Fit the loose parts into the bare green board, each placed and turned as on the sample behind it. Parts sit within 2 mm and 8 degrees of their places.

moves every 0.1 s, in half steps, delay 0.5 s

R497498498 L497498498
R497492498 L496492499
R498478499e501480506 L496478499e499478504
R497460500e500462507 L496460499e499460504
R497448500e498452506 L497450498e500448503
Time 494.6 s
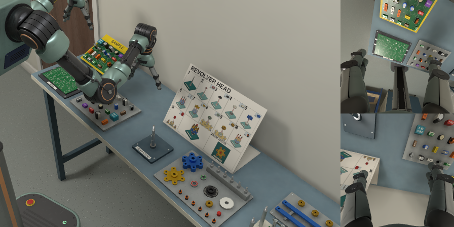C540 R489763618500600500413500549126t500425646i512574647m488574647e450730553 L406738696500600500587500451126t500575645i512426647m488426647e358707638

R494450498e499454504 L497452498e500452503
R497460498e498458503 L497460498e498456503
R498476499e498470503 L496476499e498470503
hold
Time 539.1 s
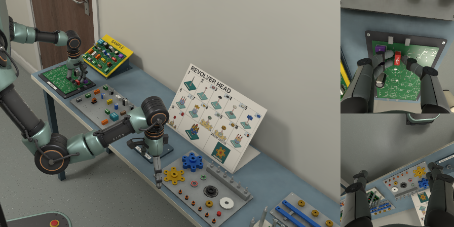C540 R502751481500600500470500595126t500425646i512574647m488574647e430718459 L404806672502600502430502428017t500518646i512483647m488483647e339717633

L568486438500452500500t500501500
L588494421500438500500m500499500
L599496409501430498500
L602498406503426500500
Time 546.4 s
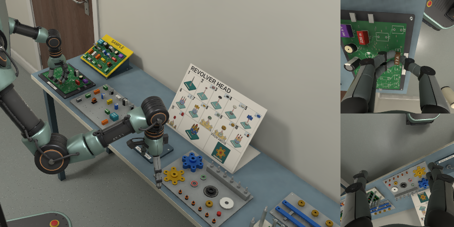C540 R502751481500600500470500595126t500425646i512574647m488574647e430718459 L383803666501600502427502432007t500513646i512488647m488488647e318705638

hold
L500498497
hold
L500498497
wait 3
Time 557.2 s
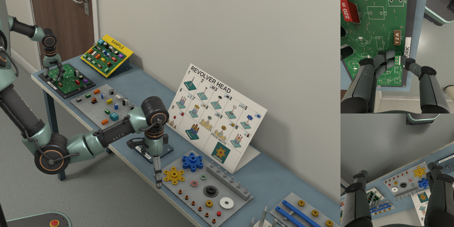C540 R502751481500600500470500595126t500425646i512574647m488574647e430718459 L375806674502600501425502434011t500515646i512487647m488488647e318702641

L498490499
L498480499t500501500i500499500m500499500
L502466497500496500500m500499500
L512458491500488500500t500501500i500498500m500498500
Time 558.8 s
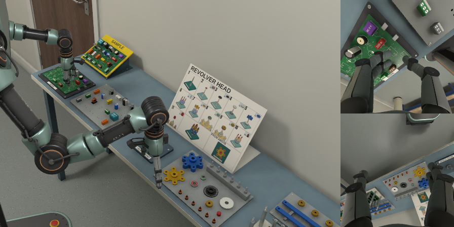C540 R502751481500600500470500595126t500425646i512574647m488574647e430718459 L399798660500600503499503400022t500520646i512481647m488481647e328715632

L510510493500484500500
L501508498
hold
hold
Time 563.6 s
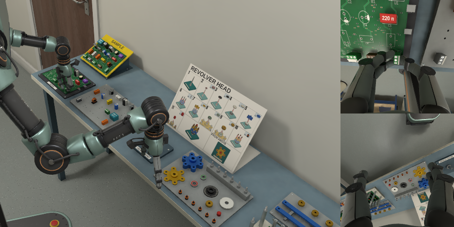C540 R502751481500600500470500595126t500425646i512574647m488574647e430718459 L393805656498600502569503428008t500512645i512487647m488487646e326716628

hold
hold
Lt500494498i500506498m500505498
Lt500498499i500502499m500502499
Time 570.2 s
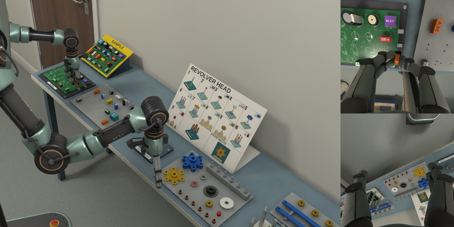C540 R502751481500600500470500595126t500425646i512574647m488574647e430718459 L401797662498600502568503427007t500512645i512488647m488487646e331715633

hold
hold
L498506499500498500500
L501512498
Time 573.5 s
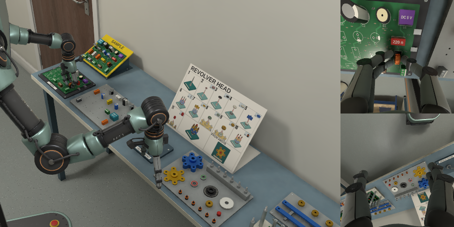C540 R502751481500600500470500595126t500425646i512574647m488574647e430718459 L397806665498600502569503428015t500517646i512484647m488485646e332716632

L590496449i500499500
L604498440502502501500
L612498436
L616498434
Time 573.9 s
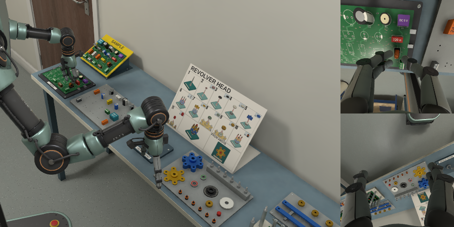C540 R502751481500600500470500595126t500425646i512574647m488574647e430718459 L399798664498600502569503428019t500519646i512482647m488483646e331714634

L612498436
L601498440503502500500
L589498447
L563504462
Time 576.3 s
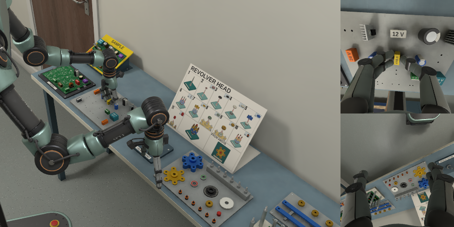C540 R502751480500600500470500595126t500425646i512574647m488574647e430718459 L447806637497600503568504427010t500514646i512487647m488485646e378725607

L488460506500508500500
L474444515500518500500i500508498m500507498
L446448532500538500500
L420464551498558499500
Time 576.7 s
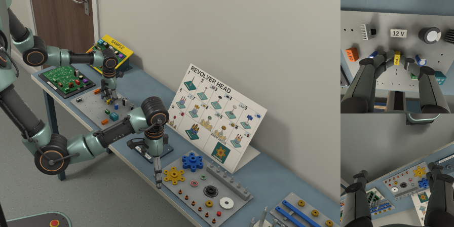C540 R502751480500600500470500595126t500425646i512574647m488574647e430718459 L447806637497600503568504427009t500513646i512487647m488486647e378725607

L398482564497576500500
L388492571497584500500
L381498574500588500500
L385500572500586500500
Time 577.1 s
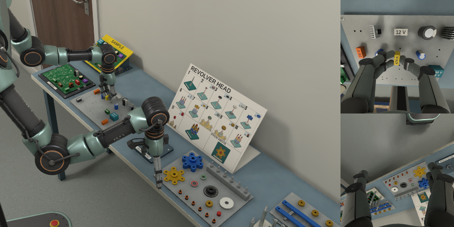C540 R502751480500600500470500595126t500425646i512574647m488574647e430718459 L445799639497600504564504423007t500512645i512488646m488487646e373726608

L385500572499586502500
L384500573497588500500
L395504564497580500500
L408512557499570502500
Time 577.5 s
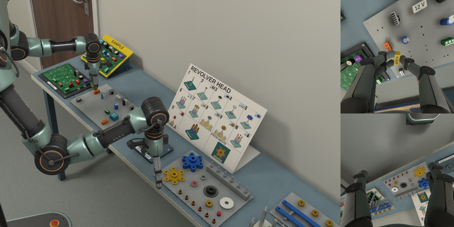C540 R502751480500600500470500595126t500425646i512574647m488574647e430718459 L426795651499600503520504402007t500512645i512488647m488487647e353725620

L433526540500550500500
L458534524500530500500
L482528507500512500500
L494516501
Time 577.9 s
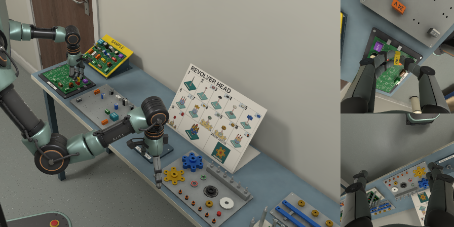C540 R502751481500600500470500595126t500425646i512574647m488574647e430718459 L402795666501600503459503409007t500512645i512488647m488487647e331713636

L498506499
hold
hold
hold
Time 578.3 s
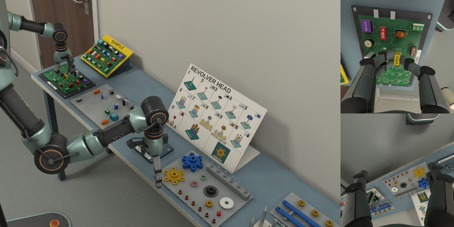C540 R502751481500600500470500595126t500425646i512574647m488574647e430718459 L388800675502600502428502430007t500512645i512488647m488487647e324705641

hold
hold
hold
L501496496
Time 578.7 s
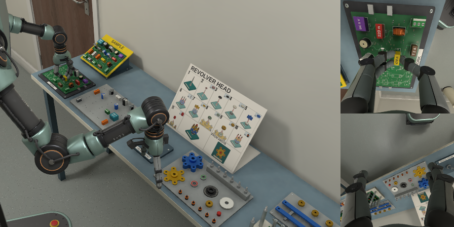C540 R502751481500600500470500595126t500425646i512574647m488574647e430718459 L387802675502600502427502431007t500512645i512488647m488487647e325707640

hold
L498498499
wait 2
L500504497500498500500
L501510496500494500500
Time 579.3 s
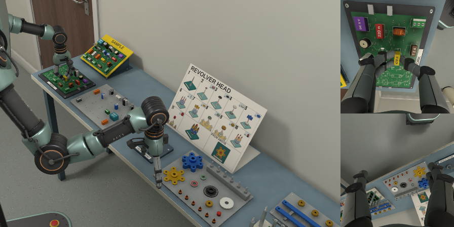C540 R502751481500600500470500595126t500425646i512574647m488574647e430718459 L388802675502600502427502431007t500512645i512488647m488487647e325707640

L501512496500494500500
L501506498
L499502502
L499500502
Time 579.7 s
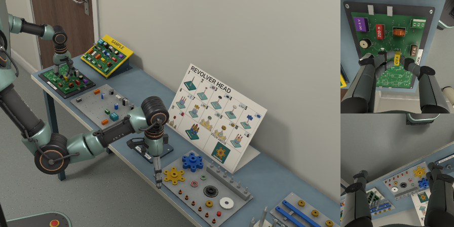C540 R502751481500600500470500595126t500425646i512574647m488574647e430718459 L388802675502600502427502431007t500512645i512488647m488487647e325707640

L496500502
L494500501
L494498498
L496500495
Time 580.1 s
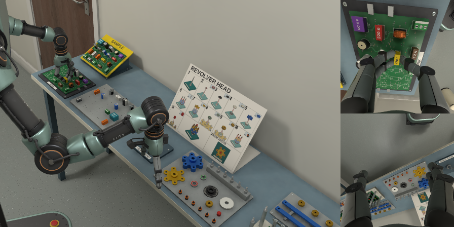C540 R502751481500600500470500595126t500425646i512574647m488574647e430718459 L388804675501600502430502429007t500512645i512488647m488487647e326709639

L498502496
L500502497
L500502500
hold
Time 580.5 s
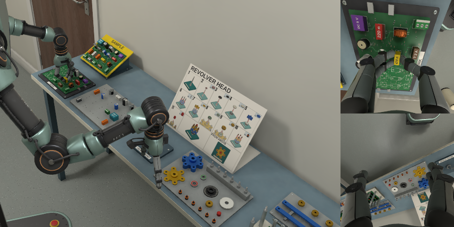C540 R502751481500600500470500595126t500425646i512574647m488574647e430718459 L388805675502600502429502429007t500512645i512488647m488487647e326709639

L498498499
hold
Lt500494498i500506498m500505498
Lt500498499i500502499m500502499
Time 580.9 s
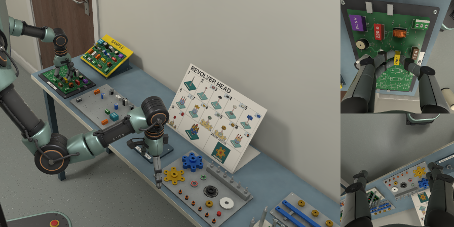C540 R502751481500600500470500595126t500425646i512574647m488574647e430718459 L388805675501600502429502429007t500512645i512488647m488487647e326709638

Lt500501500i500499500m500499500
Lt500502500i500498500m500498500
Lt500503500i500496500m500496500
Lt500503500i500496500m500496500
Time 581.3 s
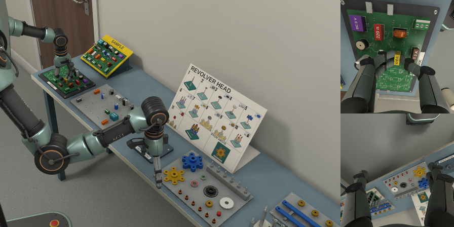C540 R502751481500600500470500595126t500425646i512574647m488574647e430718459 L388805675501600502429502429007t500512645i512488647m488487647e326709638

Li500496500m500498500
Lt500502500i500498500
hold
L500490497
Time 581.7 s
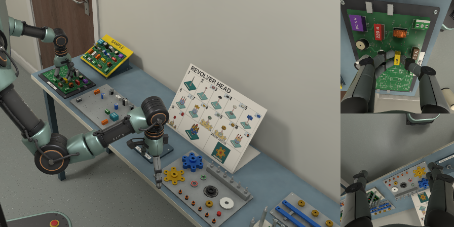C540 R502751481500600500470500595126t500425646i512574647m488574647e430718459 L388805675501600502429502429010t500514646i512487647m488486647e326709638

L500480497t500501500m500499500
L504464495
L513454490t500502500i500498500m500498500
L537462473m500499500
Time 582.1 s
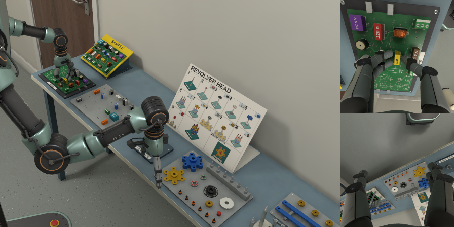C540 R502751481500600500470500595126t500425646i512574647m488574647e430718459 L388806675501600502429502429017t500518646i512483647m488483647e326709638

L560478455t500502500m500499500
L588492435501502498500
L606496424
L613498417
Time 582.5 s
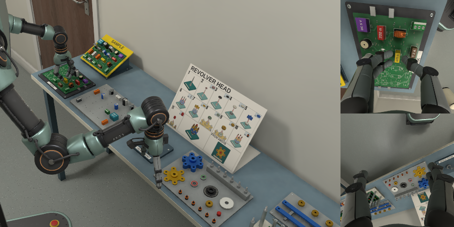C540 R502751481500600500470500595126t500425646i512574647m488574647e430718459 L389801674501600502429502429019t500518646i512483647m488482647e325707640

L612496419
L611498418501502498500
L613498417
L613498417501502498500
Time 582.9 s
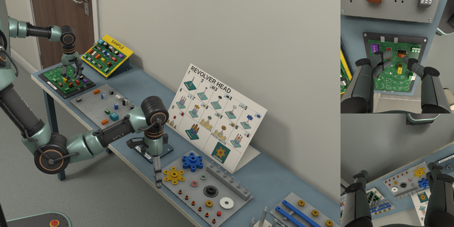C540 R502751481500600500470500595126t500425646i512574647m488574647e430718459 L403797664502600502429503430022t500520646i512481647m488481647e329712636

L611498420501502498500
L600498425
L586498437500502500500
L560502455
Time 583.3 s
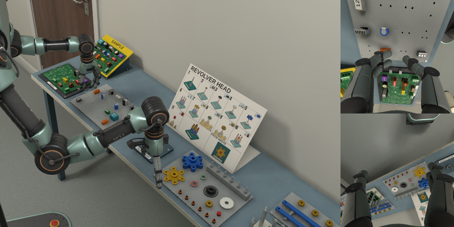C540 R502751481500600500470500595126t500425646i512574647m488574647e430718459 L426797648503600502428504430022t500521646i512481647m488481647e348725620

L535508473
L513510490
hold
L497502500
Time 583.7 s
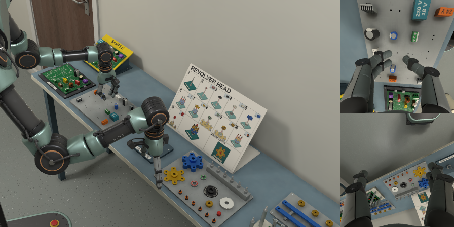C540 R502751480500600500470500595126t500425646i512574647m488574647e430718459 L449797632503600503428504431022t500521646i512481647m488481647e370728605

hold
hold
hold
hold
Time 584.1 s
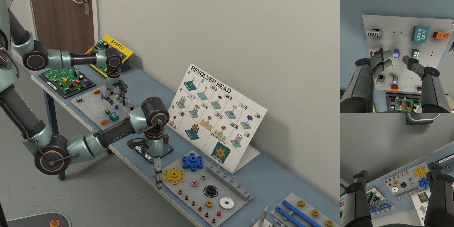C540 R502751480500600500470500595126t500425646i512574647m488574647e430718459 L456799627502600503427504432022t500521646i512481647m488481647e380726600

hold
L496498502
hold
hold
L499498502
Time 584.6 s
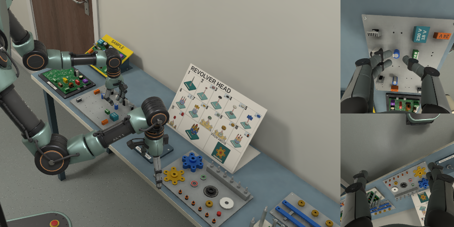C540 R502751480500600500470500595126t500425646i512574647m488574647e430718459 L456799627503600503427504432022t500521646i512481647m488481647e380726600

hold
L499500502
L497508500
L497518500501500498500
L497524500
L498526499t500495500i500506500m500505500
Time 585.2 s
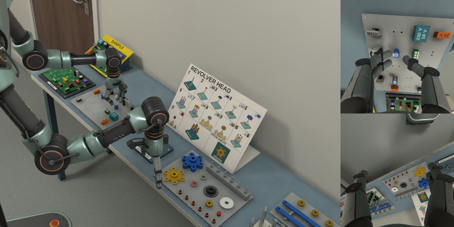C540 R502751480500600500470500595126t500425646i512574647m488574647e430718459 L456799627503600503427504432022t500521646i512481647m488481647e379726600

L498518499t500494500
L498510499t500494500i500506500m500506500
L497504500t500494500i500507500m500506500
Lt500494500i500507500m500506500
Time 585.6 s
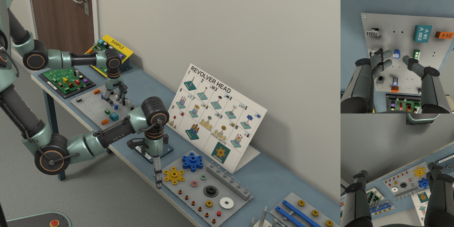C540 R502751480500600500470500595126t500425646i512574647m488574647e430718459 L456801627503600503427504432022t500521646i512481647m488481647e380726601

Lt500497499i500503499m500502499
Lt500494497i500504497m500504498
L497498500t500491495i500506496m500506496
L497490500i500507497m500507497
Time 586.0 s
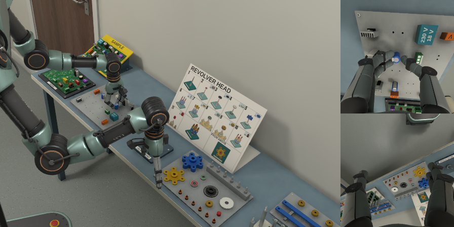C540 R502751480500600500470500595126t500425646i512574647m488574647e430718459 L456805627503600503427505432012t500515646i512486647m488485647e381725601

L497478500500502500500i500507497
L490458507500508500500
L477444518500516500500
L453444540500532500500
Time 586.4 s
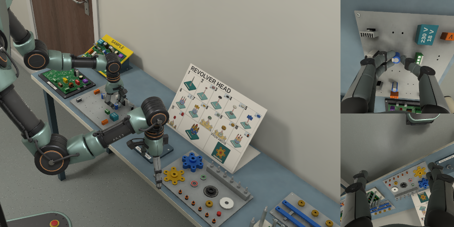C540 R502751480500600500470500595126t500425646i512574647m488574647e430718459 L456805627503600503427505432009t500514646i512488648m488487647e381725601

L432456559499548502500
L413476577499562502500
L405490584499568502500
L399498590499572502500
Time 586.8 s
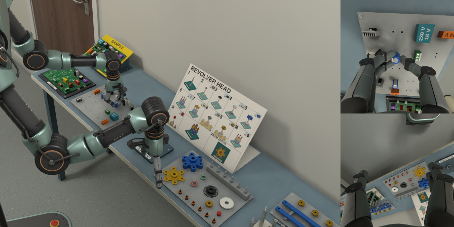C540 R502751480500600500470500595126t500425646i512574647m488574647e430718459 L455801628503600503426505433008t500513645i512488647m488487646e379726601

L402498589499572502500
L400500588499572502500
L401498586500574500500
L400498585502574501500
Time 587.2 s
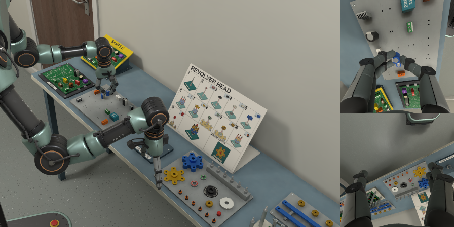C540 R502751480500600500470500595126t500425646i512574647m488574647e430718459 L443792638504600502409504459008t500513645i512488647m488487646e366728610

L404500583502570501500
L409510579502566501500
L423520567500558500500
L442532549500542500500
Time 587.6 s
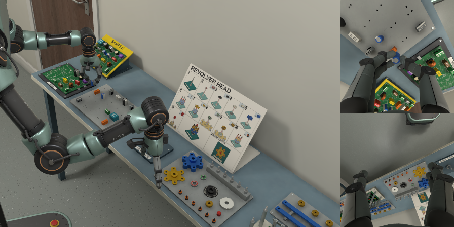C540 R502751481500600500470500595126t500425646i512574647m488574647e430718459 L423792657503600500400503509008t500513645i512488647m488487646e348722627

L465536527502526501500
L486530509
L497516500
L500506497500500500500
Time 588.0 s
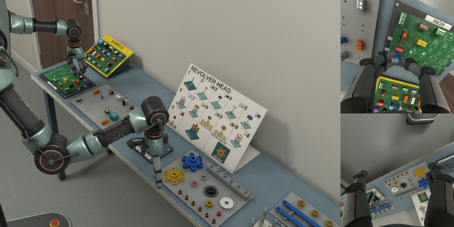C540 R502751481500600500470500595126t500425646i512574647m488574647e430718459 L401794676502600499420502560008t500513645i512488647m488487646e333708642

hold
hold
hold
hold
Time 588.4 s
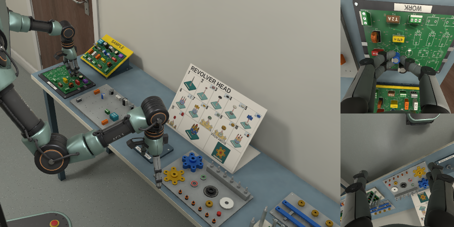C540 R502751481500600500470500595126t500425646i512574647m488574647e430718459 L395801682501600499431502573008t500513645i512488647m488487646e334709641

hold
L500496497
hold
hold
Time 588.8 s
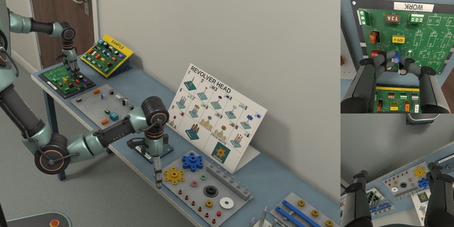C540 R502751481500600500470500595126t500425646i512574647m488574647e430718459 L395801681501600499431502573008t500513645i512488647m488487646e334710641

hold
L498506499
L498514499
L498512496
L498506496
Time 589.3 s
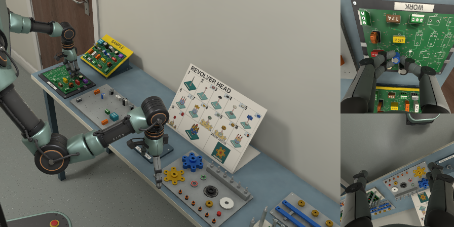C540 R502751481500600500470500595126t500425646i512574647m488574647e430718459 L395801681501600499431502573008t500513645i512488647m488487646e334710641

L500502497
L501500498
hold
L500500503
L498502503
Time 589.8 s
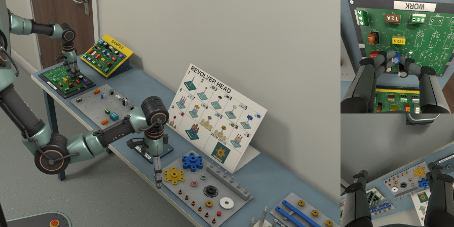C540 R502751481500600500470500595126t500425646i512574647m488574647e430718459 L395803681501600498431502573008t500513645i512488647m488487646e335711640

L497500500
L495500496
L497502498
hold
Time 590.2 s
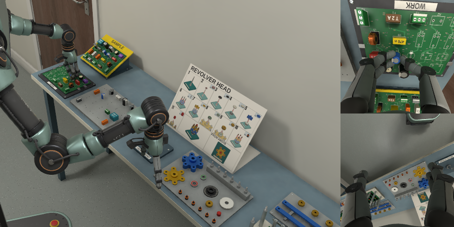C540 R502751481500600500470500595126t500425646i512574647m488574647e430718459 L395804681501600499431502573008t500513645i512488646m488488646e336711640

L500500497
hold
hold
Lt500494498i500505498m500505498
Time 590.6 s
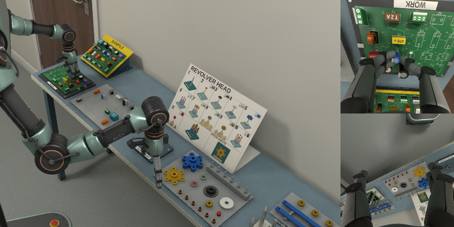C540 R502751481500600500470500595126t500425646i512574647m488574647e430718459 L395804681501600498431502573008t500513645i512488646m488488646e336711640

Lt500498499i500502499m500502499
Lt500501500i500499500m500499500
Lt500502500i500498500m500498500
Lt500503500i500496500m500496500
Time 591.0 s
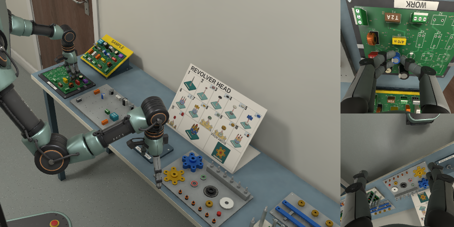C540 R502751481500600500470500595126t500425646i512574647m488574647e430718459 L395805681501600499431502573008t500513645i512488646m488488646e336712639

hold
hold
Lt500501500i500498500
L498496499
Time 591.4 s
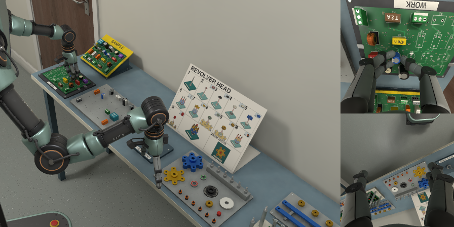C540 R502751481500600500470500595126t500425646i512574647m488574647e430718459 L395805681501600499431502573010t500515645i512487647m488487646e336712639

L498490499t500501500
L498480499t500501500i500499500m500499500
L500464497500498500500t500501500
L505454494500492500500t500502500i500498500m500498500
L519462481500478500500
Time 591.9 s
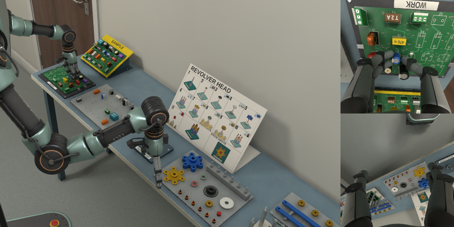C540 R502751481500600500470500595126t500425646i512574647m488574647e430718459 L395805681501600499431502573016t500517646i512484647m488483646e336712639

L539476467500460500500t500502500i500498500m500498500
L562490446498436499500
L579496434500418497500
L587498425501408498500
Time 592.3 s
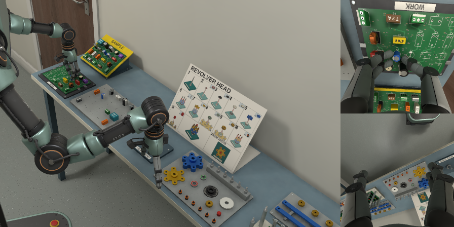C540 R502751481500600500470500595126t500425646i512574647m488574647e430718459 L395801681501600499431502572018t500518646i512483647m488483646e334710641

L593498422501402498500
L593496422500400497500
L589498424500402497500
L582498429501410498500
